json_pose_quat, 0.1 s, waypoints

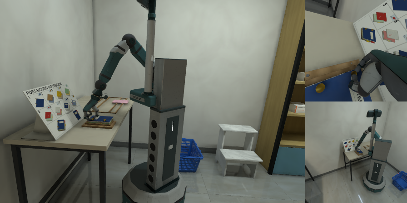R 108 501 39, -3 -23 -97, 12 97 -23, 3, tips 18 33 107, 18 57 108, 7 45 63. Base. Camera -1004 956 477, 73 -64 -25, -65 -76 6
{"arm": {"position": [0.108, 0.501, 0.039], "rotation": [0.008, -0.064, -0.991, 0.114], "gripper": 0.003, "thumb": [0.018, 0.033, 0.107], "index": [0.018, 0.057, 0.108], "middle": [0.007, 0.045, 0.063]}, "base": [0.000, 0.000, 0.000]}

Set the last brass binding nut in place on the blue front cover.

{"arm": {"position": [0.109, 0.500, 0.038], "rotation": [0.010, -0.063, -0.982, 0.176], "gripper": 0.000, "thumb": [0.019, 0.040, 0.104], "index": [0.020, 0.052, 0.105], "middle": [0.007, 0.045, 0.064]}, "base": [0.001, 0.000, -0.001]}
